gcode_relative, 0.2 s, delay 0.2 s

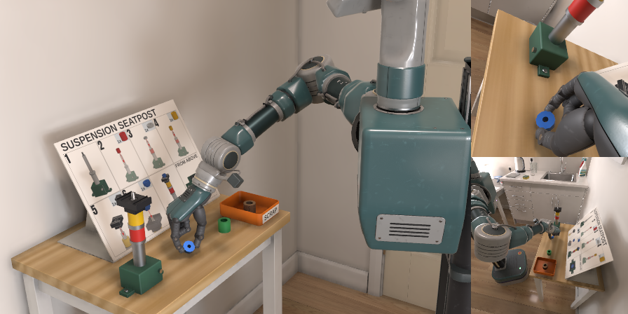R 482 -193 789, -2 1 -100, 77 64 -1, 12, tips 15 28 124, 16 66 125, 7 45 63, -10 42 56, -22 41 51. Base. Camera 137 979 1469, 18 -92 -36, -98 -18 -3

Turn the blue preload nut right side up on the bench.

G91 G1 X0.8 Y-0.4 Z-0.9 A6.6 B5.0 C0.2 S0.0
